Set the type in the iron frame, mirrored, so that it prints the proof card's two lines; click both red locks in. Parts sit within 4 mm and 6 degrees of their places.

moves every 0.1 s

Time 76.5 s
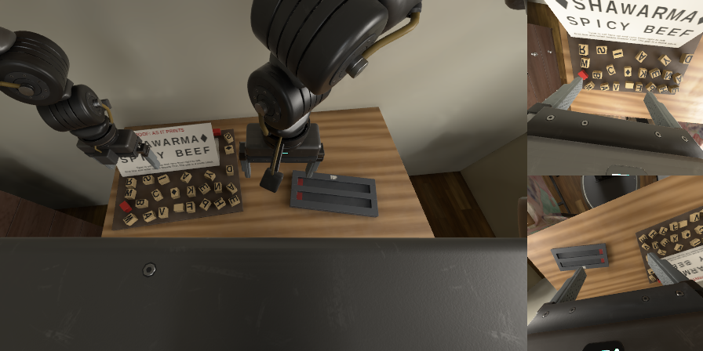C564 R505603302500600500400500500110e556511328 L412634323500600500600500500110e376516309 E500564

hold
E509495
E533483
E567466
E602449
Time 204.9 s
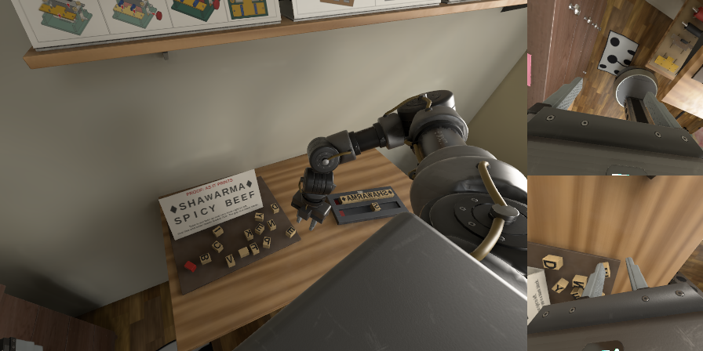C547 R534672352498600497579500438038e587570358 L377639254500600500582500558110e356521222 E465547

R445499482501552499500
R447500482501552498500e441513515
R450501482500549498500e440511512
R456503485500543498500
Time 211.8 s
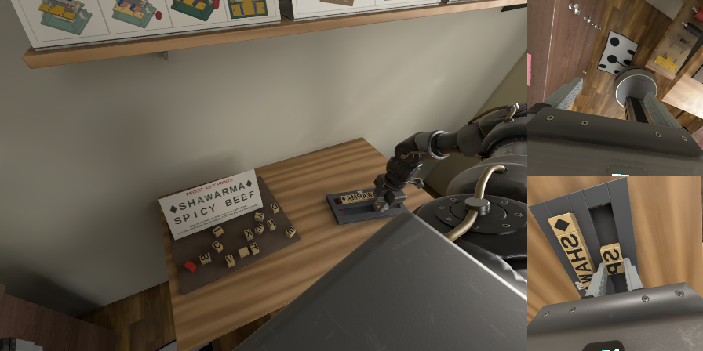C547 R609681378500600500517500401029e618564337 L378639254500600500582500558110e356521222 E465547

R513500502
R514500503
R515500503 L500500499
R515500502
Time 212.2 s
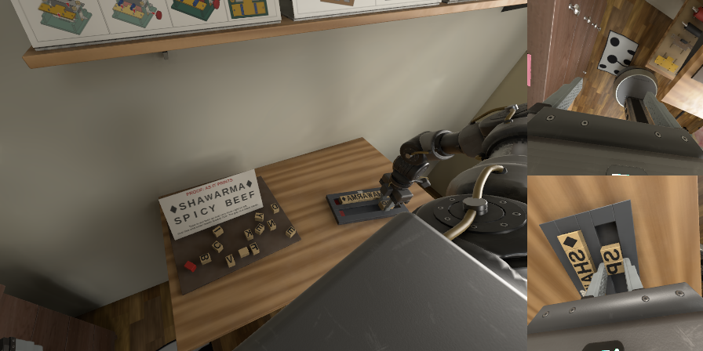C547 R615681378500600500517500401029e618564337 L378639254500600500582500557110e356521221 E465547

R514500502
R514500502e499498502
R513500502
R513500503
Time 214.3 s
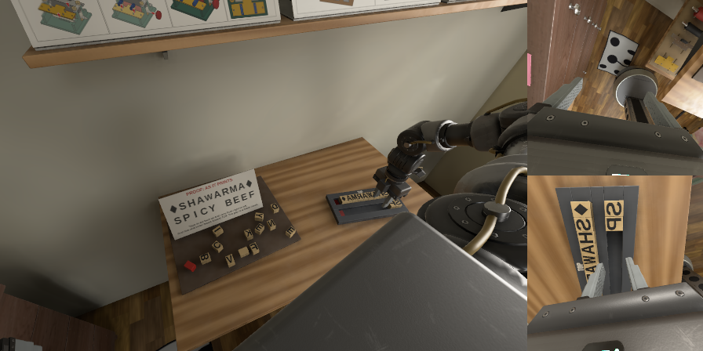C547 R603671376503600501541500409038e621560335 L377639254500600500582500558110e356521222 E465547

R434500489501476498500
R434500488501476498500
R434500488501476498500
R434500488502476498500e469509527
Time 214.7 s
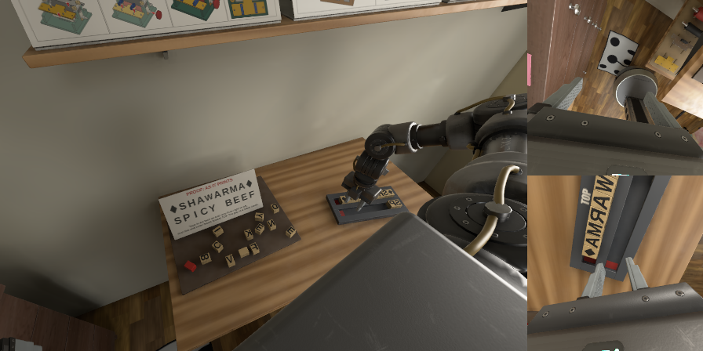C547 R577671372505600504569500428038e613563342 L377639254500600500582500558110e356521221 E465547

R433500489502476499500e463509529
R434500489502476499500e459509529
R435501488502476499500
R434500488502476499500
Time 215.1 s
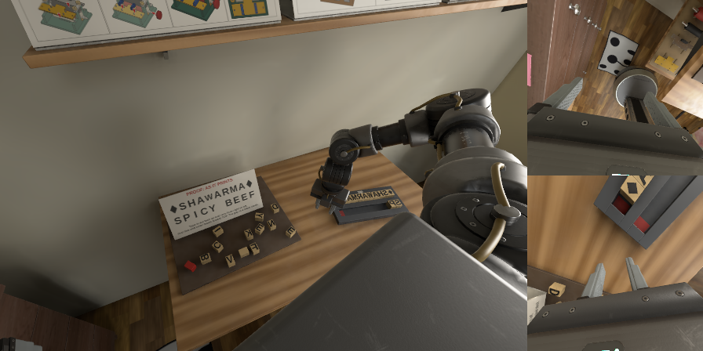C547 R553671368505600509588500452038e596567354 L378639254500600500582500558110e356521221 E465547

R434500488502476499500
R433500488502475499500
R433500488502475500500e438509518
R434500488503476500500e438506515
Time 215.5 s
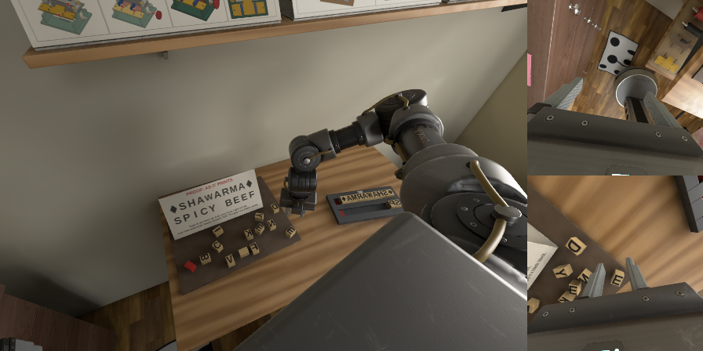C547 R523671362502599513599500489038e573572363 L378639254500600500582500558110e356521221 E465547

R434500488503476500500
R434500488503476500500
R434499489502476501500
R433499488502475501500
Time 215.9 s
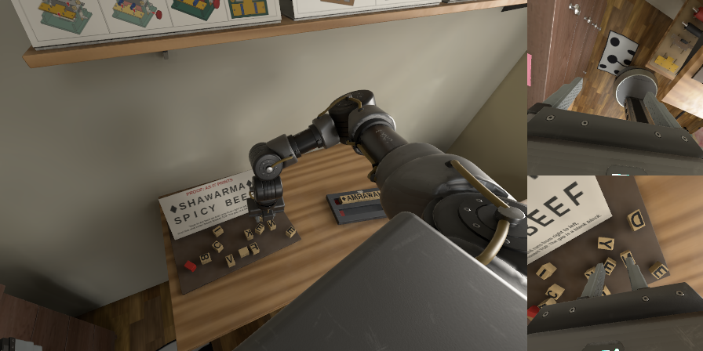C547 R495671358496599517597500523038e548574366 L378639254500600500582500558110e356521221 E465547

R435499488502476501500
R436500488503477502500e446500492
R442501490502479502500
R449502491502481502500
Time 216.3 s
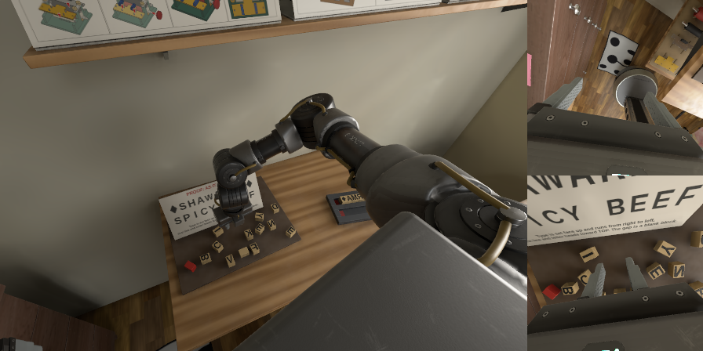C547 R469672353489598517584500554038e526575363 L378639254500600500582500558110e356521222 E465547

R461504493501485501500
R472506495501489501500
R486508498
R495509499
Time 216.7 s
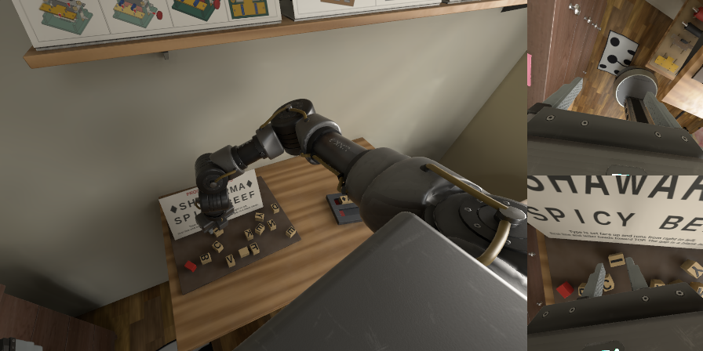C547 R457674351486598517575500566038e517577360 L378639254500600500582500558110e356521222 E465547

R500506500
hold
hold
hold
hold
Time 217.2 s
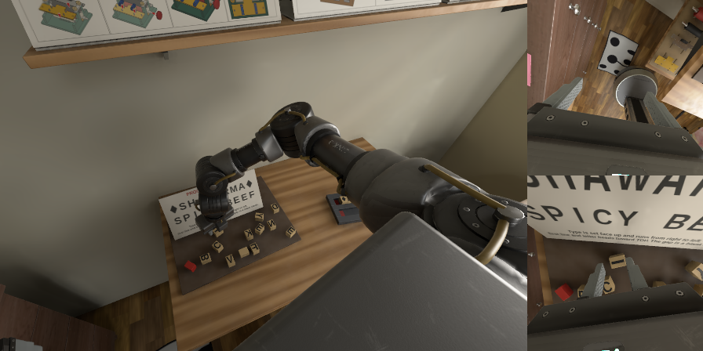C547 R457676351485598517575500566038e517578359 L378639254500600500582500558110e356521221 E465547

R502504502500499500500
R503508503500498500500
R503509502
R502509501
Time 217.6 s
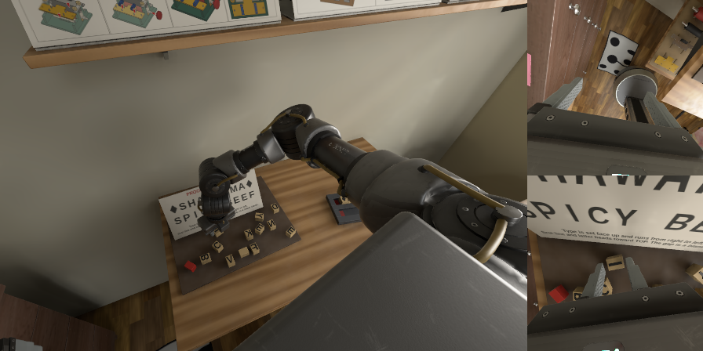C547 R458678351485598516574500568038e518580359 L378639254500600500582500558110e356521221 E465547

R500509500
R500509500
R500506500
R501504500500500500483
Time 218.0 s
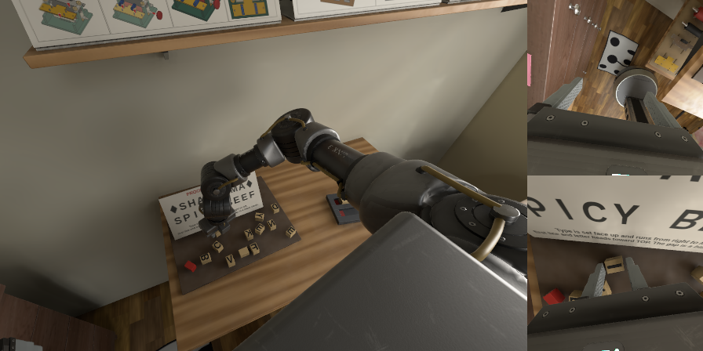C547 R458682352485598516574500568038e518582359 L378639254500600500582500558110e356521221 E465547

R500502500
hold
hold
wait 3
R500493500
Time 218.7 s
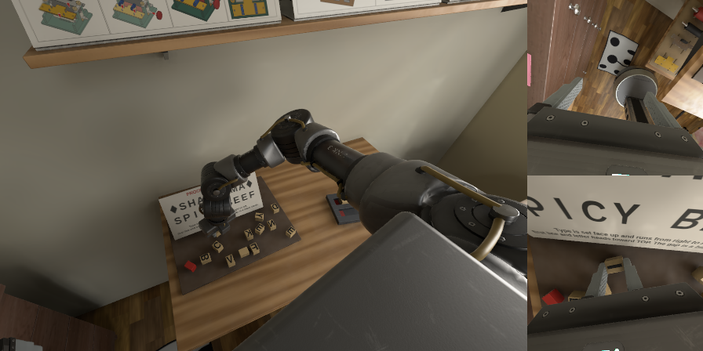C547 R458682352485598516574500568029e518582358 L378639254500600500582500558110e356521221 E465547

R501485500
R505476501500502500500
R512473501500505500500
R529476505500511501500
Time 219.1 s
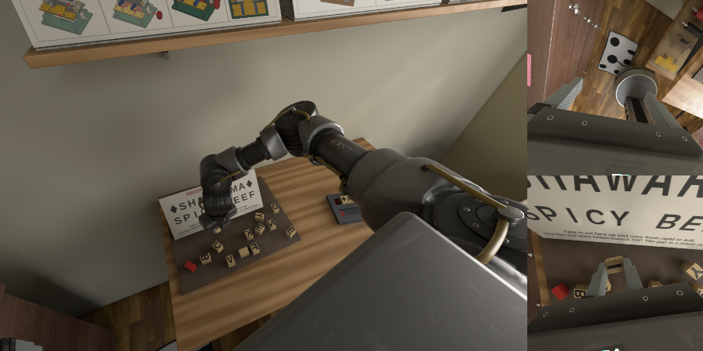C547 R460674352485597517576500565029e520577361 L378639254500600500582500558110e356521221 E465547

R548484509499518501500
R562492512499524501500e551492513
R568498512499526501500
R570500512499527501500
